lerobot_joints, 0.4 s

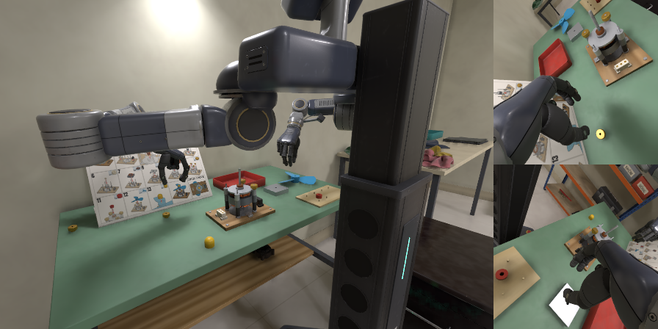R joints 73 95 -91 112 130 -76 -76, 319 -193 152, 0 0 -100, -34 94 0, 40, tips 15 19 124, 24 74 125, 6 74 125, -10 41 66, -21 39 59. L joints 68 88 -87 93 117 -76 -64, 439 254 140, 3 6 -100, -8 99 6, 47, tips 15 -16 125, 24 -78 125, 6 -78 125, -10 -40 66, -21 -39 59. Torso joints 527. Base. Camera -312 503 388, 78 -58 -26, -60 -80 -2
{"right_j1.pos": 72.5, "right_j2.pos": 95.1, "right_j3.pos": -90.7, "right_j4.pos": 112.2, "right_j5.pos": 130.1, "right_j6.pos": -76.1, "right_j7.pos": -75.6, "right_grip.pos": 41, "right_thumb_x.pos": 14.7, "right_thumb_y.pos": 19.1, "right_thumb_z.pos": 124.3, "right_index_x.pos": 24.1, "right_index_y.pos": 73.8, "right_index_z.pos": 125.2, "right_middle_x.pos": 6.4, "right_middle_y.pos": 74.0, "right_middle_z.pos": 125.0, "right_ring_x.pos": -10.2, "right_ring_y.pos": 40.6, "right_ring_z.pos": 66.0, "right_little_x.pos": -21.4, "right_little_y.pos": 38.8, "right_little_z.pos": 59.4, "left_j1.pos": 68.4, "left_j2.pos": 88.1, "left_j3.pos": -86.6, "left_j4.pos": 92.8, "left_j5.pos": 117.3, "left_j6.pos": -75.8, "left_j7.pos": -64.5, "left_grip.pos": 49, "left_thumb_x.pos": 15.4, "left_thumb_y.pos": -15.7, "left_thumb_z.pos": 124.6, "left_index_x.pos": 23.9, "left_index_y.pos": -77.7, "left_index_z.pos": 125.4, "left_middle_x.pos": 6.2, "left_middle_y.pos": -77.7, "left_middle_z.pos": 125.0, "left_ring_x.pos": -10.1, "left_ring_y.pos": -40.1, "left_ring_z.pos": 66.0, "left_little_x.pos": -21.2, "left_little_y.pos": -39.3, "left_little_z.pos": 59.2, "t1.pos": 527.2, "forward.pos": 0.0, "left.pos": 0.0, "turn_left.pos": 0.0}

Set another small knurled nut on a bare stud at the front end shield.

{"right_j1.pos": 72.5, "right_j2.pos": 95.2, "right_j3.pos": -90.7, "right_j4.pos": 112.2, "right_j5.pos": 130.1, "right_j6.pos": -76.1, "right_j7.pos": -75.6, "right_grip.pos": 41, "right_thumb_x.pos": 14.8, "right_thumb_y.pos": 19.1, "right_thumb_z.pos": 124.3, "right_index_x.pos": 24.1, "right_index_y.pos": 73.8, "right_index_z.pos": 125.2, "right_middle_x.pos": 6.4, "right_middle_y.pos": 74.1, "right_middle_z.pos": 125.0, "right_ring_x.pos": -10.3, "right_ring_y.pos": 40.5, "right_ring_z.pos": 65.1, "right_little_x.pos": -20.6, "right_little_y.pos": 39.0, "right_little_z.pos": 59.6, "left_j1.pos": 72.9, "left_j2.pos": 87.2, "left_j3.pos": -87.0, "left_j4.pos": 80.1, "left_j5.pos": 116.9, "left_j6.pos": -75.2, "left_j7.pos": -64.9, "left_grip.pos": 49, "left_thumb_x.pos": 15.4, "left_thumb_y.pos": -15.0, "left_thumb_z.pos": 124.3, "left_index_x.pos": 24.5, "left_index_y.pos": -78.0, "left_index_z.pos": 125.1, "left_middle_x.pos": 6.3, "left_middle_y.pos": -77.9, "left_middle_z.pos": 125.3, "left_ring_x.pos": -10.2, "left_ring_y.pos": -40.1, "left_ring_z.pos": 65.8, "left_little_x.pos": -21.1, "left_little_y.pos": -39.5, "left_little_z.pos": 59.0, "t1.pos": 527.1, "forward.pos": -0.1, "left.pos": 0.0, "turn_left.pos": 0.0}
